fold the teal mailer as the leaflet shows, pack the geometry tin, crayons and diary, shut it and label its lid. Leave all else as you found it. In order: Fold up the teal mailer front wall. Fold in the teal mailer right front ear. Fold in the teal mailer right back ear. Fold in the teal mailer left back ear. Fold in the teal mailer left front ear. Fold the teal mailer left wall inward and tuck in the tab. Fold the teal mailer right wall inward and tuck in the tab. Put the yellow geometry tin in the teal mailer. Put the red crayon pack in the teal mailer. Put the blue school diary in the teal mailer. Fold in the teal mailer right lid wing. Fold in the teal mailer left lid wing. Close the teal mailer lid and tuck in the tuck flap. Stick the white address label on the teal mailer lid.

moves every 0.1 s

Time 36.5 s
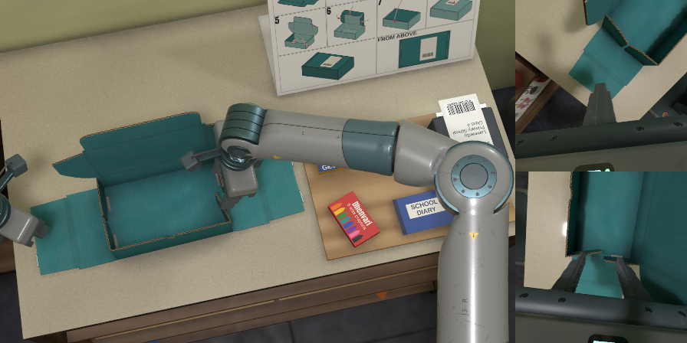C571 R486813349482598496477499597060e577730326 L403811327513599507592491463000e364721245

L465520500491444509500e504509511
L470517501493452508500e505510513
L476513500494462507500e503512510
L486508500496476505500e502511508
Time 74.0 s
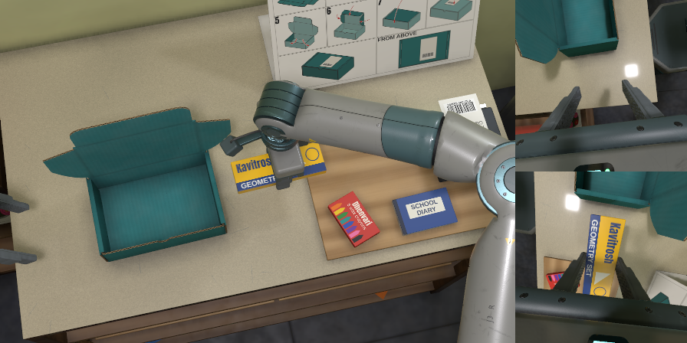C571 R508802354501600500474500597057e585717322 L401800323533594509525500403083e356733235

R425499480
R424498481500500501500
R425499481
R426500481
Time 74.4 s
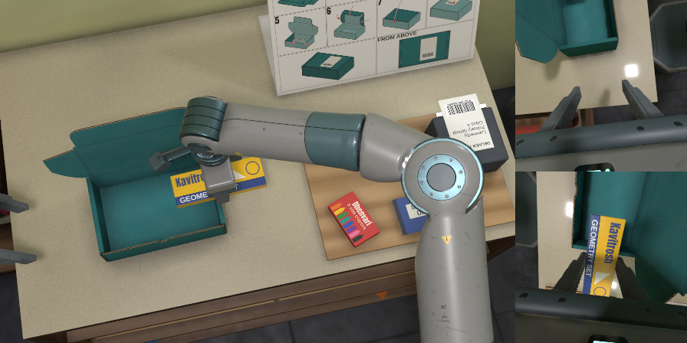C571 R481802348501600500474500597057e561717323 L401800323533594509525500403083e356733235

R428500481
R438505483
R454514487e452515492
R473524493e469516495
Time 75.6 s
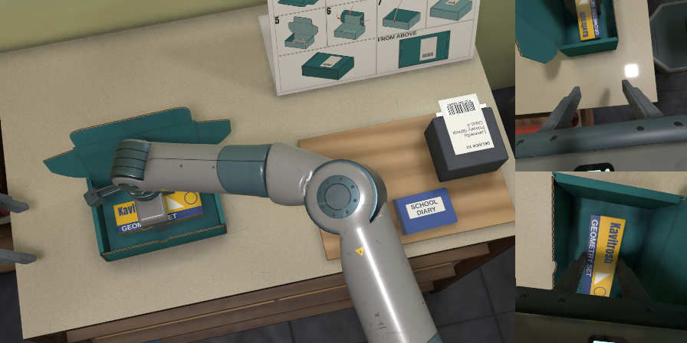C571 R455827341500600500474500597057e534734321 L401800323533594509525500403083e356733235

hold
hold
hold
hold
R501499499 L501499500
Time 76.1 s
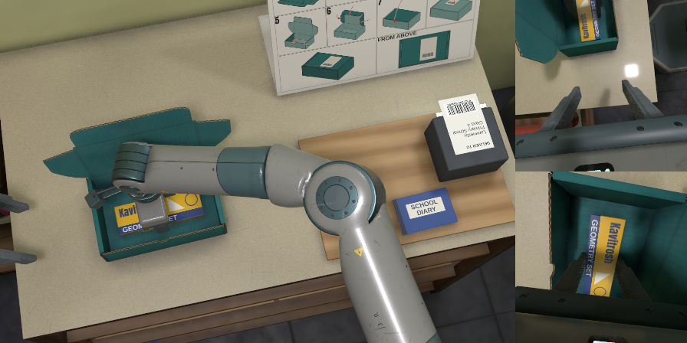C571 R455828341500600500474500597057e534735321 L401800323533594509525500403083e356733235

hold
hold
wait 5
R501499499500500500521
hold
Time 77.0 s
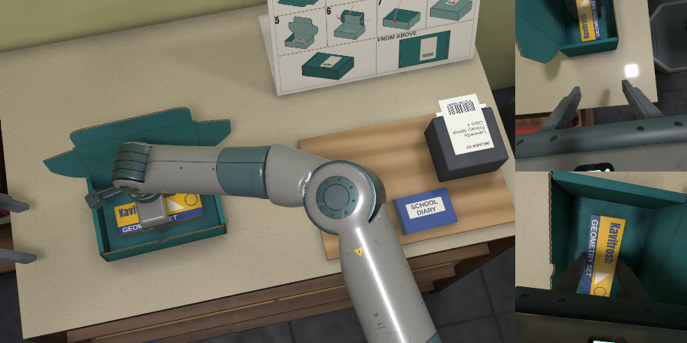C571 R455828341500600500474500597057e534735321 L401800323533594509525500403083e356733235

hold
hold
R501495499
R502482499
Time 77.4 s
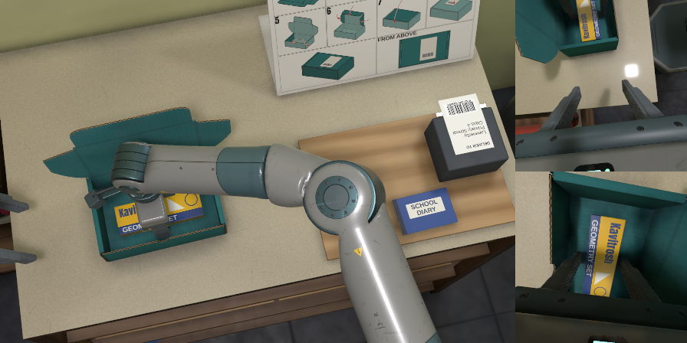C571 R454827341500600500474500597078e534735321 L401800323533594509525500403083e356733235

R502464500
R503445500
R508436500
R527443505
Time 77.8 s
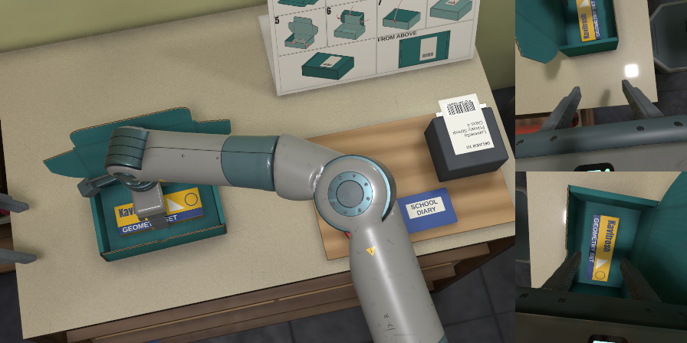C571 R455812341500600501474500597078e536726320 L401800323533594509525500403083e356733235

R548458510
R566477515e559482508
R574491517499501500500e565490508
R577499517e567496506
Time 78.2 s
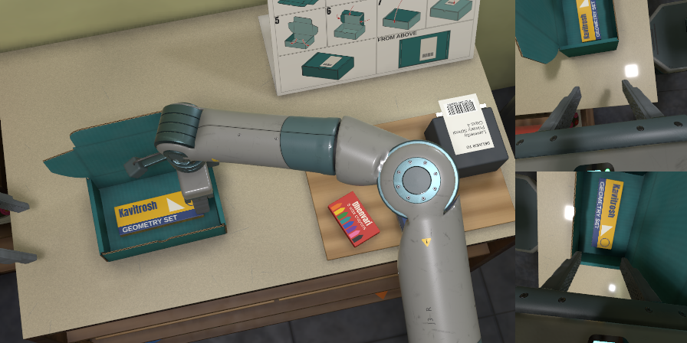C571 R478801347500600500474499597078e556717322 L401800323533594509525500403083e356733235

R578501516e566500503
R578501514500504499500e566500499
R577501510500510499500e565500495
R573502500500522500500e562497491
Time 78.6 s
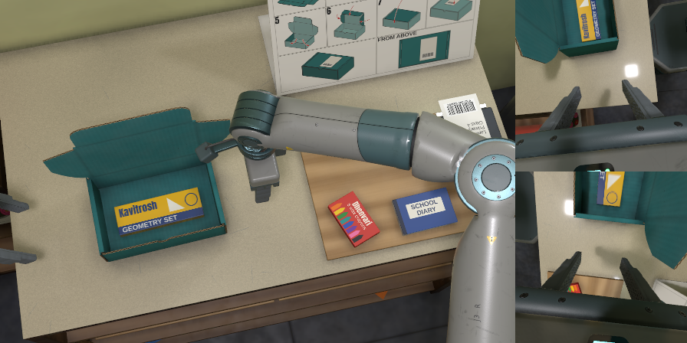C571 R505802352500600501482499598078e581716323 L401800323533594509525500403083e356733235

R567503491500534500500
R560503484499541500500
R554504481499544500500
R551504480499545499500
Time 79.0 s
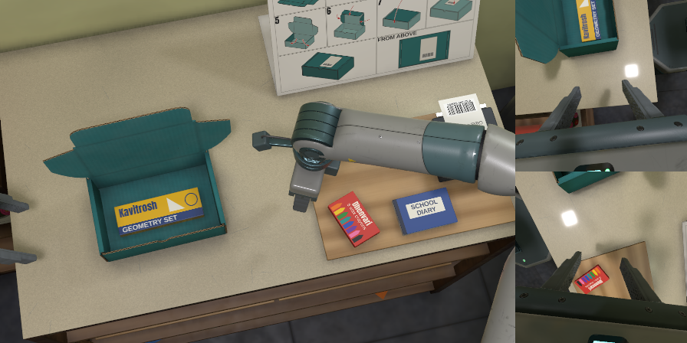C571 R526804347499600501531500595078e601714317 L401800323533594509525500403083e356733235

R550504480499545499500e540492481
R548503480500544499500
R544503481500541500500
R537502484500534500500
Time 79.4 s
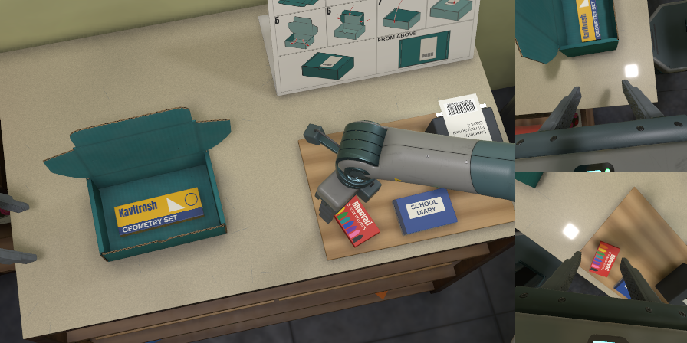C571 R542805341500600501574500567078e616712310 L401800323533594509525500403083e356733235

R529502488499526500500
R517501493499515500500
hold
R502499499500502499500
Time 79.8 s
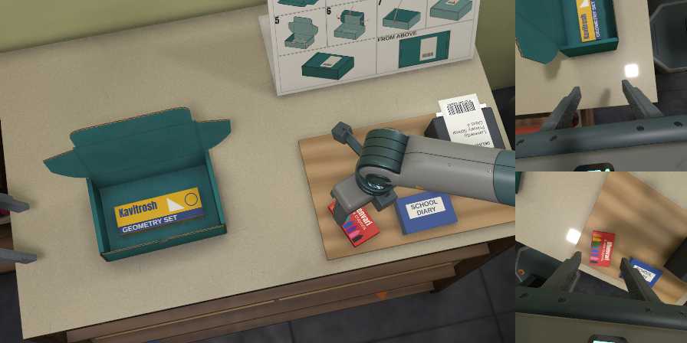C571 R548806339500600500585500553078e623712306 L401800323533594509525500403083e356733235

hold
hold
R500499499
R500502499
R501514498e502517506
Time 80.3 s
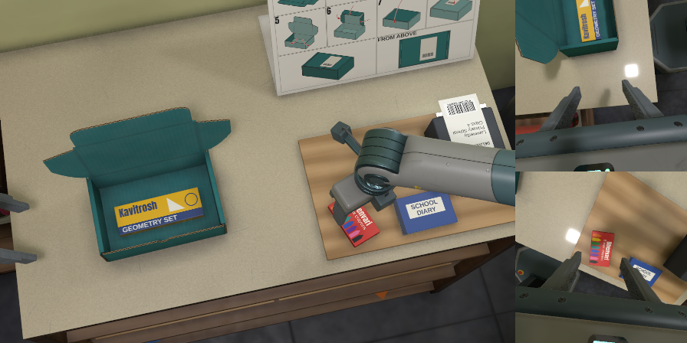C571 R548806339500600500585500552078e623712307 L401800323533594509525500403083e356733235

R501529498500499500500e502528510
R502541498e499530512
R501545499e495526512
R501541498e495521510
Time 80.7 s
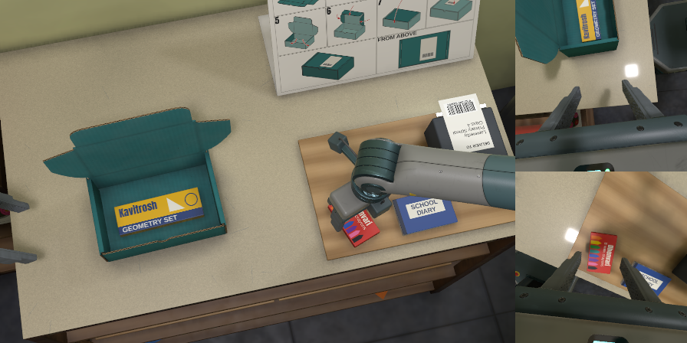C571 R548818338501600500585500553078e623721310 L401800323533594509525500403083e356733235

R500532498
R501519499
hold
hold
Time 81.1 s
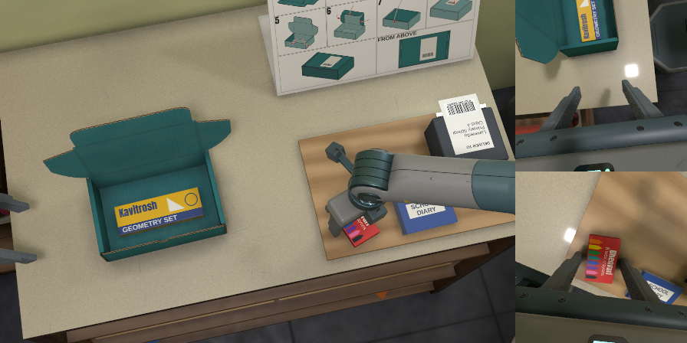C571 R548827338501600500585500553078e622725312 L401800323533594509525500403083e356733235

hold
R500499499500500500467
hold
hold
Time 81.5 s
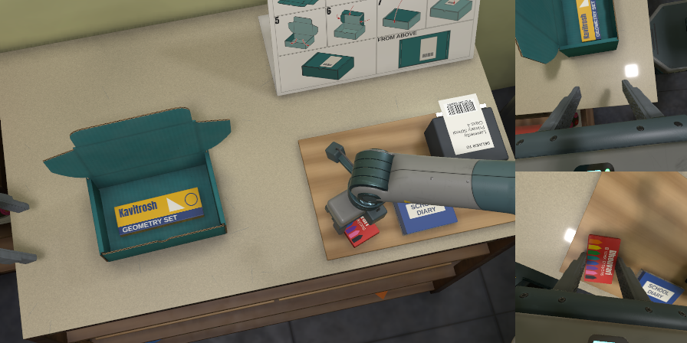C571 R548827338501600500585500553057e622725312 L401800323533594509525500403083e356733235

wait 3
R501496499
R501483499
R499467500500498501500
R495449502500494501500
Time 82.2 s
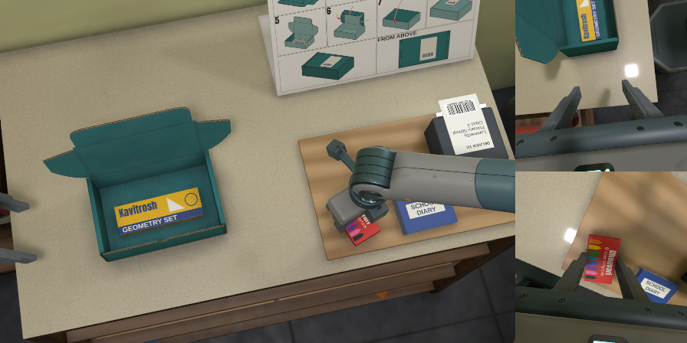C571 R548822338500600500585500553057e623723311 L401800323533594509525500403083e356733235

R489443505500487500500e493473495
R477453511500475500500
R466470516500464499500
R459485520500458499500
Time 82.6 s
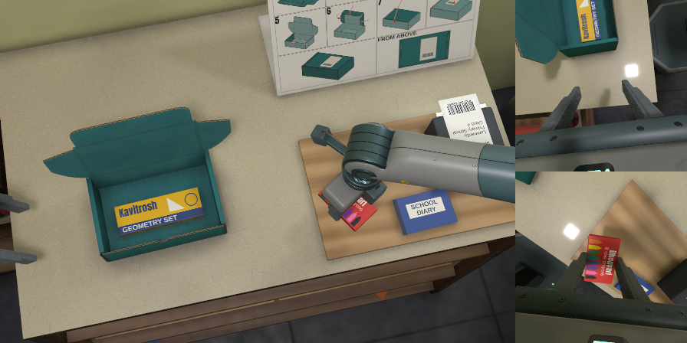C571 R543806341500600500572500569057e618716311 L401800323533594509525500403083e356733235

R458492521500456500500
R458494521500455501500e459505519
R458494520500454501500
R453494519501454501500
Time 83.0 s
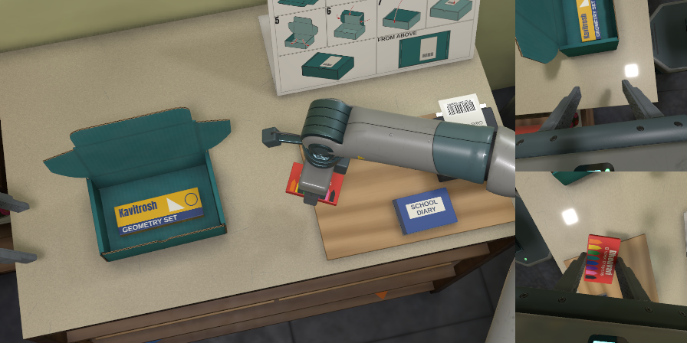C571 R526803349501600499519501598057e603717318 L401800323533594509525500403083e356733235

R447495516501457501500
R438497507501468500500
R430498497501480500500e434503512
R425498488501490500500e430501508
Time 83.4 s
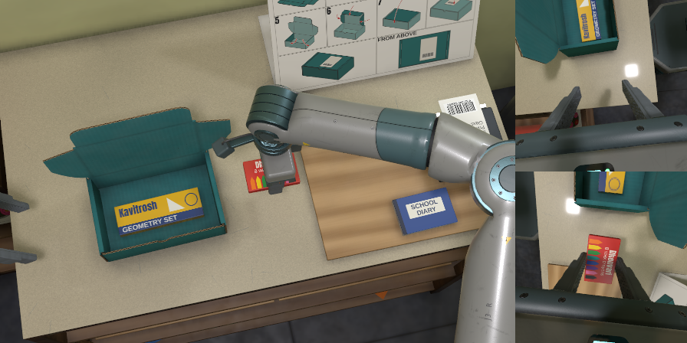C571 R508802353500600499480501598057e583720323 L401800323533594509525500403083e356733235

R424498483e430501504
R424499481e431503500
R425500481e429506497
R425501481e428509493
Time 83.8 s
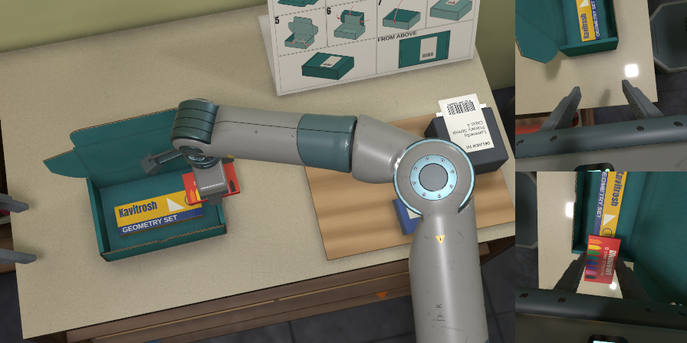C571 R478802347501600500474500597057e558720323 L401800323533594509525500403083e356733235

R429507482e431513490
R444525485
R463543490
R483551495
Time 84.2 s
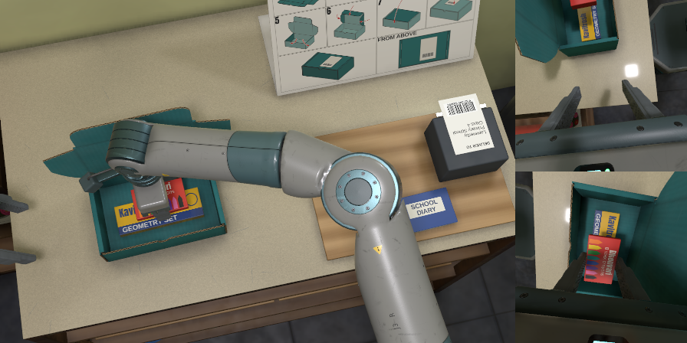C571 R456810341501600500474500597057e537726321 L401800323533594509525500403083e356733235

R495546498
R500533500
R501520499
R501510499
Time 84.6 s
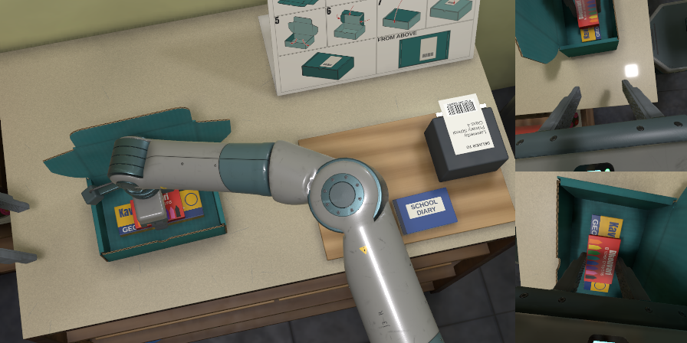C571 R455823341501600500474500597057e535734321 L401800323533594509525500403083e356733235

hold
hold
hold
R501499499
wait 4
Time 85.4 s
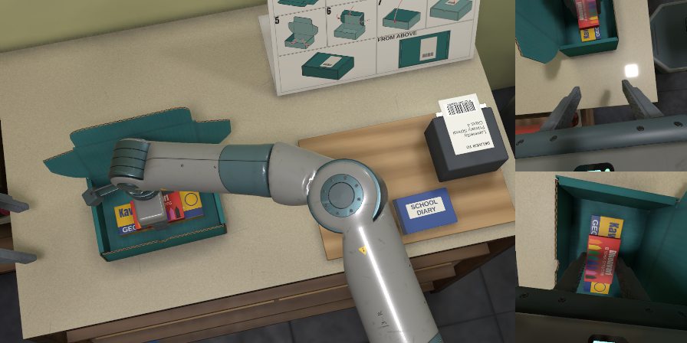C571 R454824341500600500474500597057e535734321 L401800323533594509525500403083e356733235

hold
hold
hold
R501499499500500500535
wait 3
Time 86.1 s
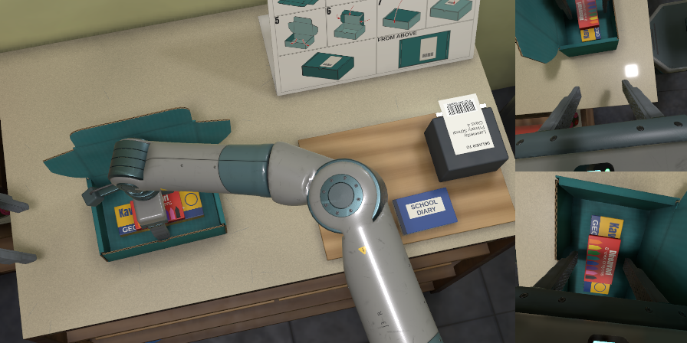C571 R454824341500600500474500597092e535735321 L401800323533594509525500403083e356733235

hold
R502486499
R502469500
R508449501
R517437503
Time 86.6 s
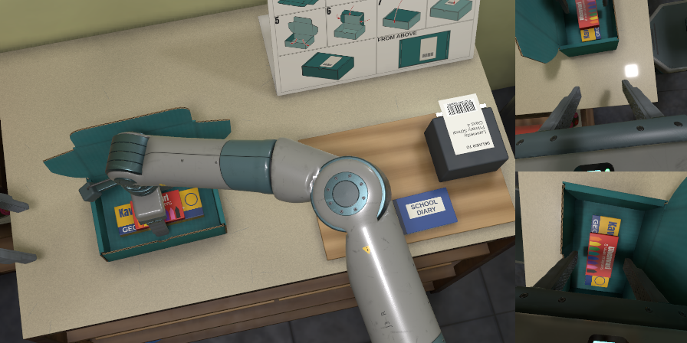C571 R455818341500600500474500597092e536730321 L401800323533594509525500403083e356733235

R537446508
R559467512
R575487517e568489509
R582497518e573494507
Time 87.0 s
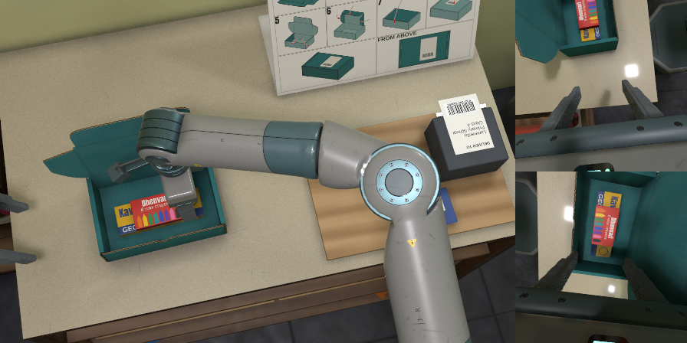C571 R469802344500600501474499597092e554720323 L401800323533594509525500403083e356733235

R583500518e572499504
R583501517e572501500
R584502512e572504496
R585503507e572503491
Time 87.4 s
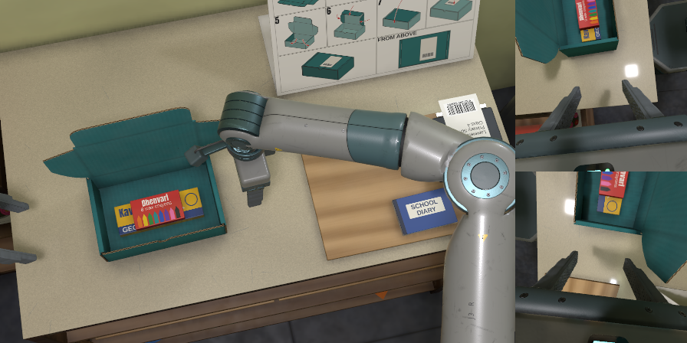C571 R501802352500600501474499597092e581719324 L401800323533594509525500403083e356733235

R585503499e573504486
R584502492499501500500e572504481
R584503488e572506476
R584503486
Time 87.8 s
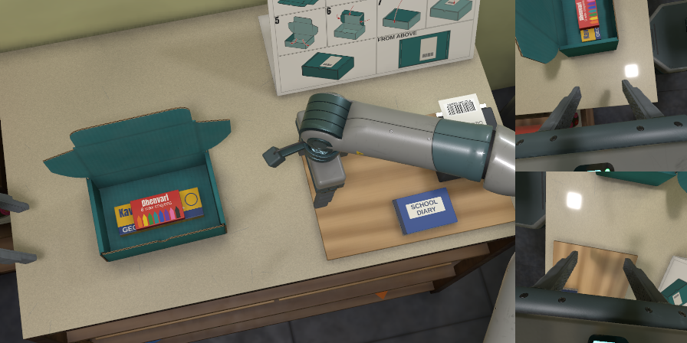C571 R531803351499600501474499597092e608720317 L401800323533594509525500403083e356733235

R584503486
R584503486500501499500
R582503486e562513460
R579503486e556513458
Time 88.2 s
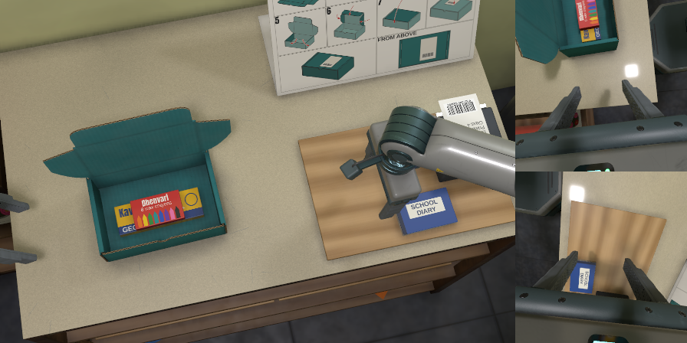C571 R557804347499600501475499597092e634725304 L401800323533594509525500403083e356733235

R569503488
R556502490
R536501494
R518500496
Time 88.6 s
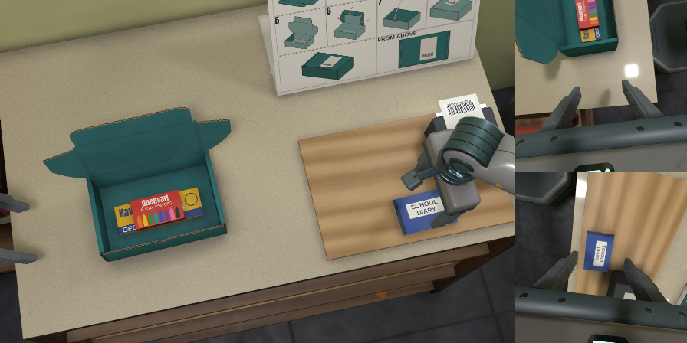C571 R581805343499600501475499597092e649730291 L402800323533594509525500403083e356733235

hold
R501499499
hold
hold
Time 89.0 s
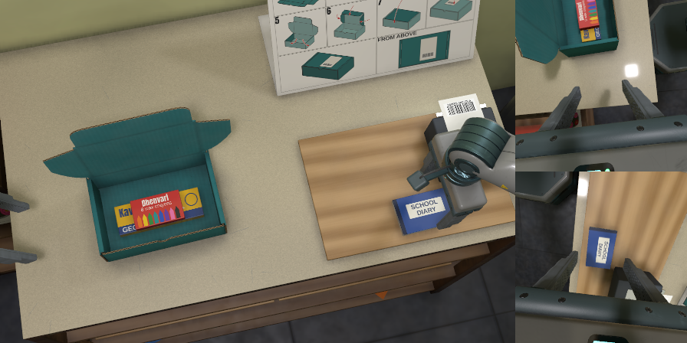C571 R583806343500600500475500597092e650730290 L401800323533594509525500403083e356733235

R500509499
R500523498
R500537498
R501544498e497514507
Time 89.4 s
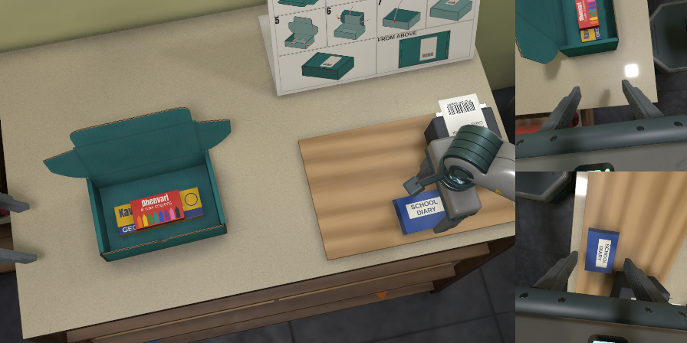C571 R583814343500600500475500597092e649733291 L401800323533594509525500403083e356733235

R501543498e496511507
R501536498e497512506
R500524499e497509505
hold
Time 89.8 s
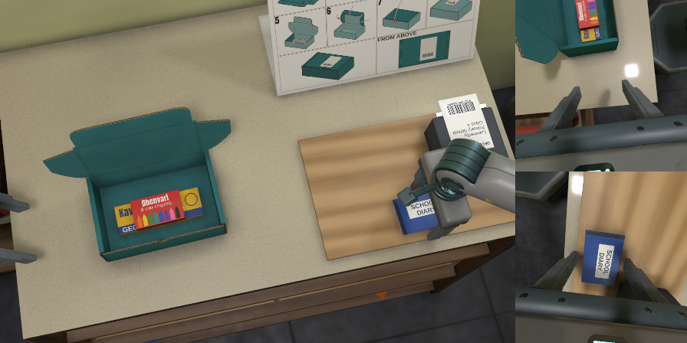C571 R583826343500600500475500597092e649737293 L401800323533594509525500403083e356733235

hold
hold
R500499499500499500467
hold
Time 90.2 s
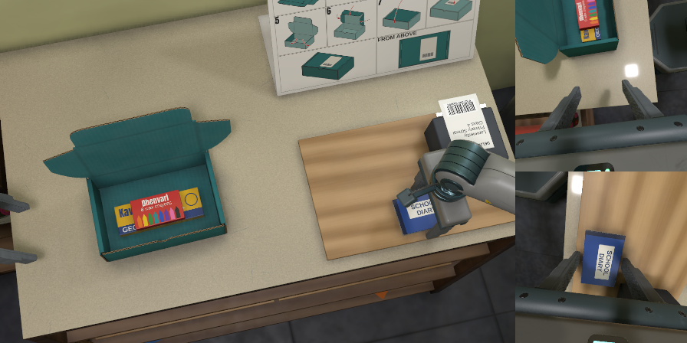C571 R583827343500600500475500597071e649737293 L401800323533594509525500403083e356733235

hold
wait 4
R500489499
R500475499
R497456500
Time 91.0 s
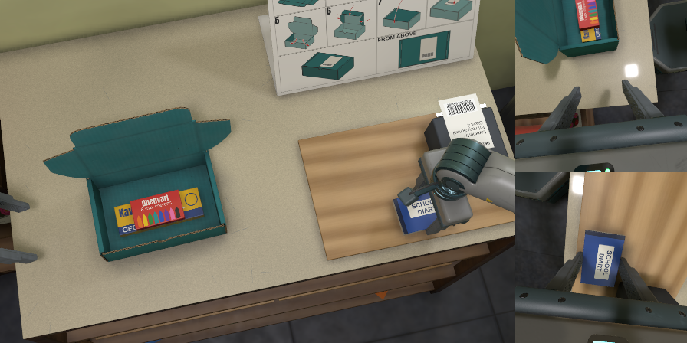C571 R583824343500600500475500597071e649736292 L401800323533594509525500403083e356733235

R492443501
R474447504e481474514
R452462509e465474529
R435479512e449475541
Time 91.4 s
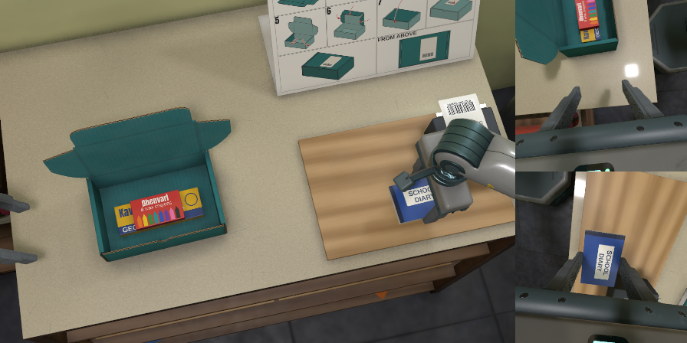C571 R575807344500600500475500597071e644728296 L402800323533594509525500403083e356733235

R427489514
R425494514
R425495514
R425495514e434492535
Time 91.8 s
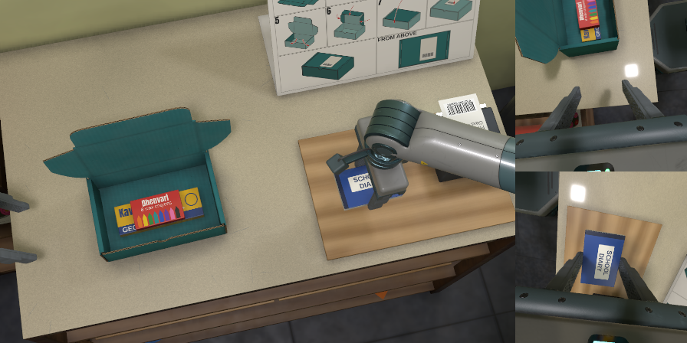C571 R552804349501600500475501597071e623723310 L401800323533594509525500403083e356733235

R425495514e432493531
R425495513e431495527
R425496510e430497523
R425496503e432498518
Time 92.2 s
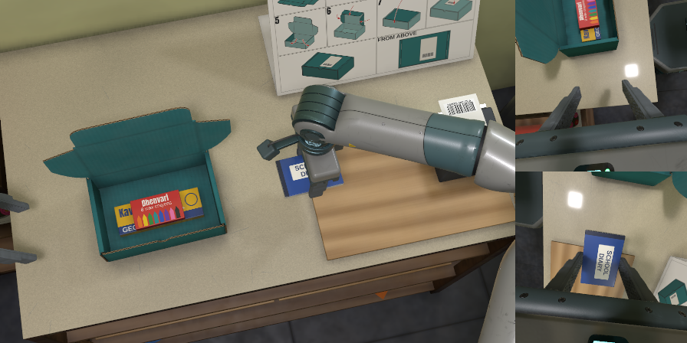C571 R522802354501600499475501597071e599720320 L401800323533594509525500403083e356733235

R425498495e432500514
R426498488e433501510
R426499484e433502506
R427499482e432503503
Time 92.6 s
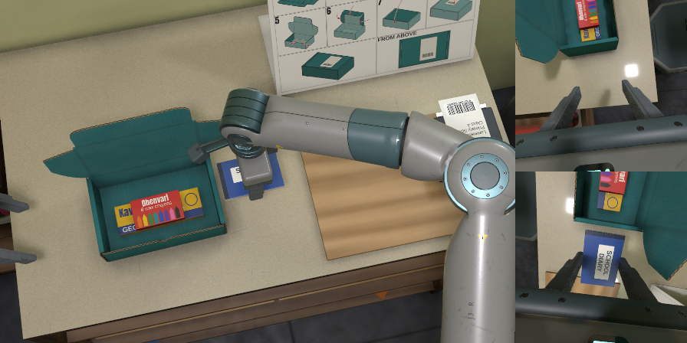C571 R499802352501600500475500597071e575719324 L401800323533594509525500403083e356733235

R427499481e431504499
R427499481e429507496
R427500481e430509492
R435512483e437515491
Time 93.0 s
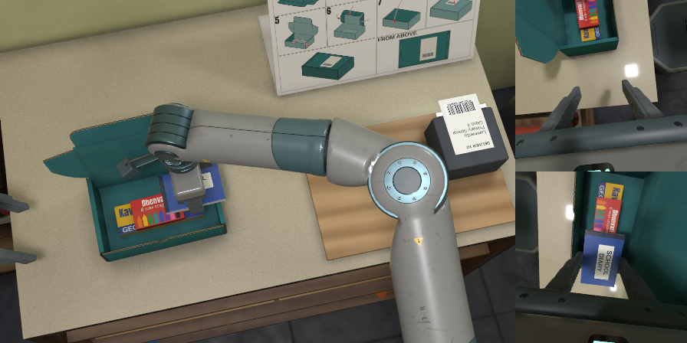C571 R469802345501600500475501597071e550721323 L401800323533594509525500403083e356733235

R448529486
R468541492
R485543496
R497535499
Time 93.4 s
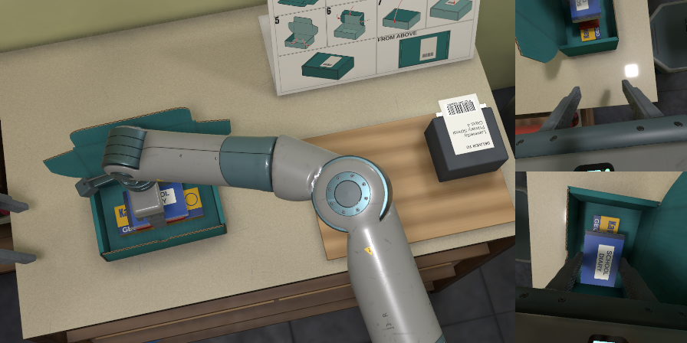C571 R454814341501600500475500597071e535729321 L401800323533594509525500403083e356733235

R502524499
R502512499
R502505499
hold
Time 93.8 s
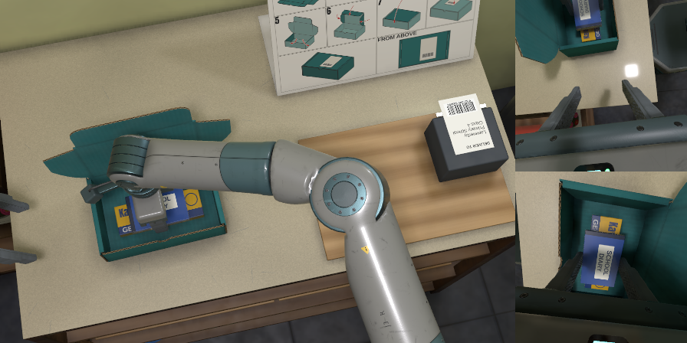C571 R455821341500600500474500597071e535733321 L401800323533594509525500403083e356733235

hold
R501501500500500500517 L501499499500500500492
hold
hold
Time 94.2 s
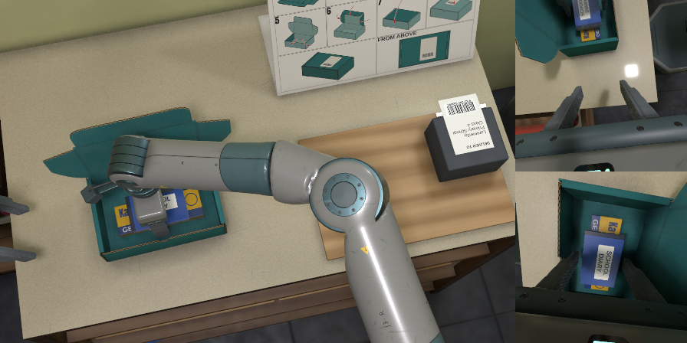C571 R455821341500600500474500597088e535733321 L401800323533594509525500403075e356733235

hold
R502492499
R502476498
R503457498500498502500
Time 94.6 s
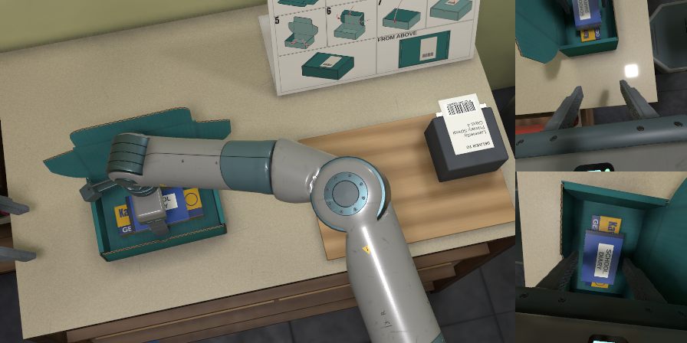C571 R455819341500600500474500597088e536732321 L401800323533594509525500403075e356733235

R507441499502490508500
R513437500504481515500
R519443501506472522500
R523454501507466527500e587499511
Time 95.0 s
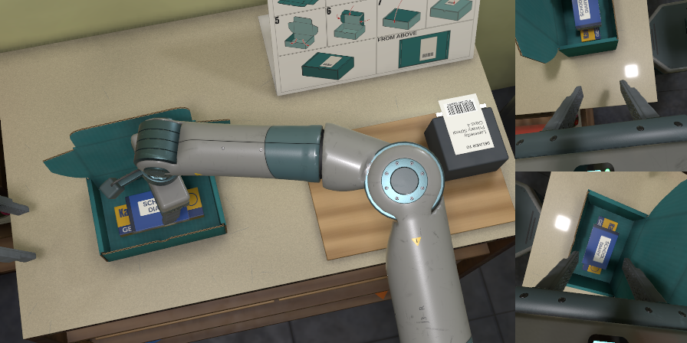C571 R459796341481598503453488587088e552722323 L401800323533594509525500403075e356733235

R525461502508463530500e591515509
R524464502508462531500 L504500501500500501500
R524464502507462531500 L515502503499500503500
R522463506505464532500 L527504506499500505500
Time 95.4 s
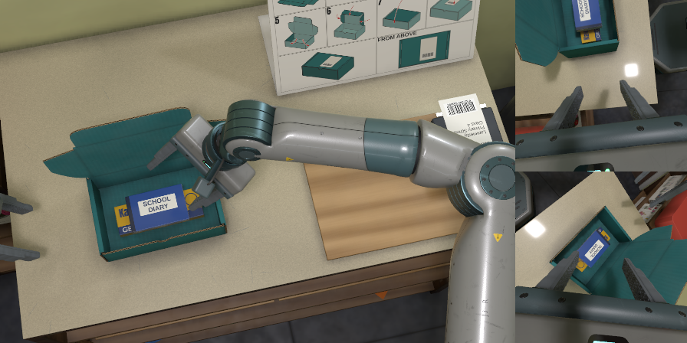C571 R467783342447584495429458557088e583729326 L404801324531595508525500403075e357732236

R518461516498468533500 L538505509498500507500
R513461526490473532500 L542506510498500508500
R505466532483481527500 L539506510498500508500
R498471534479488522500 L533507508499500507500e521490530
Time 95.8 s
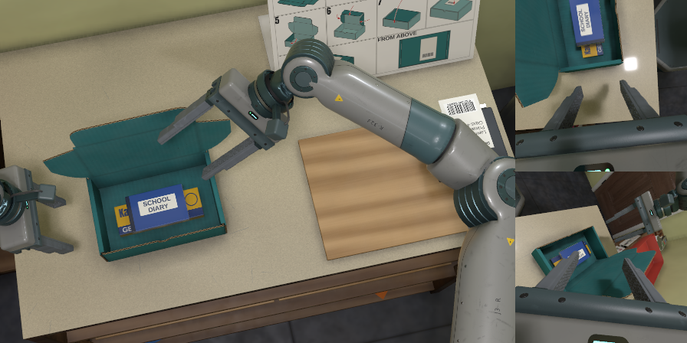C571 R471771351426559467433439542088e591748326 L417803328522597506525500403075e363730247

R493475533477493517500 L528506506499500505500
R493477530478495514500 L523509503499500504500
R494481526480496512500 L517514502
R495484523483496511500 L511518502500500502500
